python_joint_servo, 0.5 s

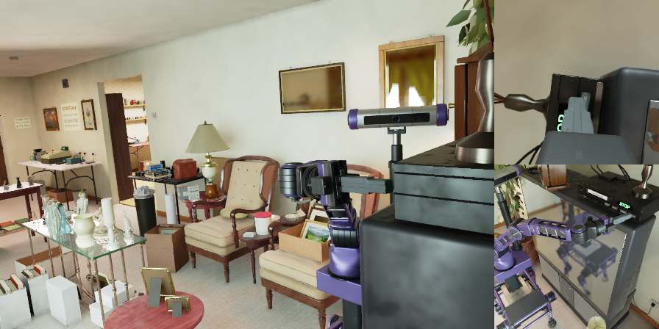R joints -22 42 3 41 89 52 5, 636 479 1443, 23 97 10, 3 10 -99, 0. Torso joints 113. Camera 1203 785 1593, -66 -73 -16, -73 68 -8
arm.servo_j([-0.389, 0.731, 0.056, 0.709, 1.558, 0.903, 0.081])
arm.gripper.move(0.000)
torso.move(0.113)

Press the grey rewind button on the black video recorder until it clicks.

arm.servo_j([-0.420, 0.781, 0.055, 0.636, 1.544, 0.872, 0.105])
